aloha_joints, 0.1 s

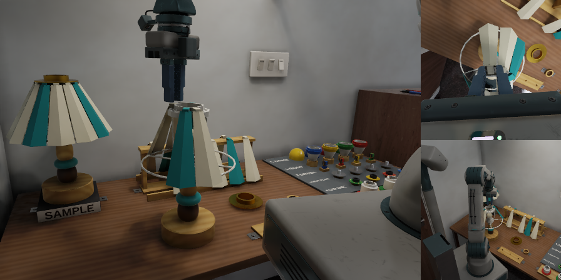R joints -48 19 -4 104 2 56 0, 398 335 1087, 1 1 -100, 69 -73 0, 18. Torso joints 570. Base. Camera -206 389 1157, 94 -21 -26, -21 -98 2
[-0.844, 0.326, -0.076, 1.818, 0.029, 0.982, -0.002, 0.16, 0.570, 0.000, 0.000, 0.000]

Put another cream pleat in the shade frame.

[-0.836, 0.306, -0.077, 1.785, 0.027, 1.035, -0.006, 0.20, 0.570, 0.000, 0.000, 0.000]
